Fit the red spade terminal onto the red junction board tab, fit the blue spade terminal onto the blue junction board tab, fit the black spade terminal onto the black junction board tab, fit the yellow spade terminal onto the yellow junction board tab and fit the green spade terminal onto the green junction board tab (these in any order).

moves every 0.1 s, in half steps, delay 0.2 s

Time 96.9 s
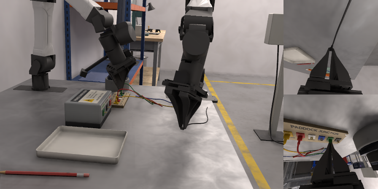C517 R485571498544587521459498591018 L528569409473590467583504444009

L502470516527474525500
R500498503500500500500 L501466522528472526500
L504458528528472526500
R498496497500502500513 L502452532525474526500
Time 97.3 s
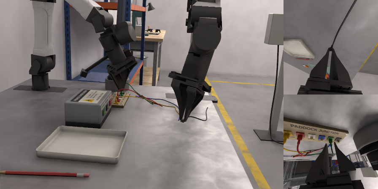C517 R486571498544587522458499591019 L528564411466590474588520456009

R490484490500504500500 L502452536525474526500
R481470482498508497500 L503454543525472526500
R488454461487510493500 L505454549527472525500
R501444442473508488500 L503454553527470525500
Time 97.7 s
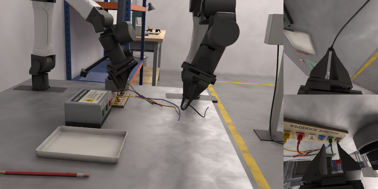C517 R485570497544587521459498591032 L529557416456588482589539475009

R515442431463506485500 L503456556528470524500
R526442422459506486500 L503458556528470524500
R540444414457506487500 L500460553528472526500
R551442405459508489500 L501462550528472526500
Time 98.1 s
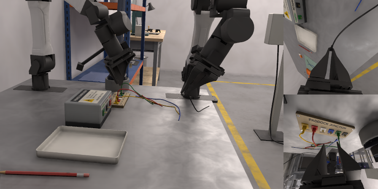C517 R485562488551586506464514592032 L530550425447584487585553497009

R557440401460510490500 L498464547527472525500
R562442400463510491500 L497468542527472525500
R564442403463510491500 L494472538527472525500
R567444403463510491500 L491478535528472526500
